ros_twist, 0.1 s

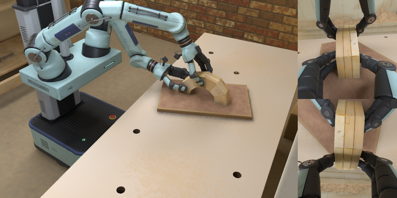R 816 94 121, 53 9 -84, -13 99 3, 51, tips 0 -39 177, 15 34 178, -15 34 178. L 734 86 61, 97 10 -24, 11 -99 0, 51, tips 0 39 176, 15 -34 178, -15 -34 178. Camera 1344 -1070 900, -48 66 -58, 81 58 -1

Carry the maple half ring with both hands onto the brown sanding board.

right_twist: {linear: {x: 0.000, y: -0.002, z: 0.000}, angular: {x: 0.01, y: 0.07, z: -0.01}}
right_gripper: {position: 0.037}
right_thumb: {thumb_x: 0.000, thumb_y: -0.129, thumb_z: 0.039}
right_index: {index_x: 0.000, index_y: 0.098, index_z: 0.026}
right_middle: {middle_x: 0.000, middle_y: 0.098, middle_z: 0.027}
left_twist: {linear: {x: 0.004, y: 0.001, z: 0.001}, angular: {x: 0.01, y: 0.05, z: 0.01}}
left_gripper: {position: 0.037}
left_thumb: {thumb_x: 0.000, thumb_y: 0.124, thumb_z: 0.040}
left_index: {index_x: 0.000, index_y: -0.104, index_z: 0.029}
left_middle: {middle_x: 0.000, middle_y: -0.104, middle_z: 0.029}
